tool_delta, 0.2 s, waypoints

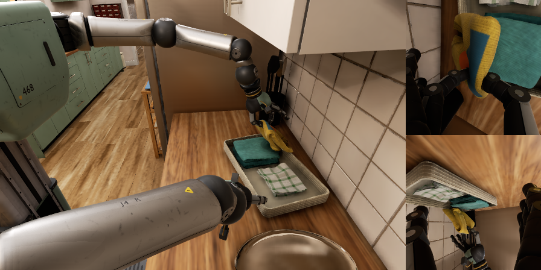R 76 489 428, 20 70 69, -96 0 29, 126, tips 0 -76 145, 23 74 147, 0 74 147, -23 74 147. L 235 450 754, 41 91 8, -89 42 -16, 1, tips 0 12 144, 23 -78 145, 0 -7 145, -23 -78 145. Base. Camera 1524, -2 55 84, 100 4 0

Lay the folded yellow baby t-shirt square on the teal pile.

R500500500t500500500i500500500m500500500r500500500 L500502495500500500499t500494498i500500500m500510495r500500500 B500500500
